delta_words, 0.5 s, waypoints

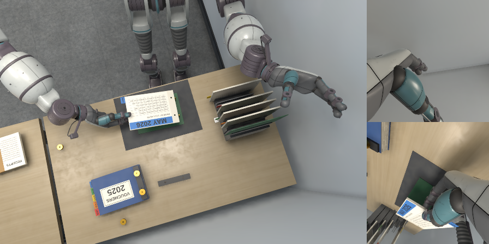R -227 1080 234, 98 2 19, -1 100 -7, 0, tips 22 48 153, 29 69 154, 6 69 154. L 339 665 174, -7 -56 -83, -100 -2 10, 119, tips 21 14 152, 30 -130 154, 6 -130 154. Base. Camera 1189, 1 98 19, 100 -1 0

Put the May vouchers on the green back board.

R left 6 down 6 away 1 tipaway 3 close 1t503525490i500484494m500493497 L right 0t500500500 B500500500
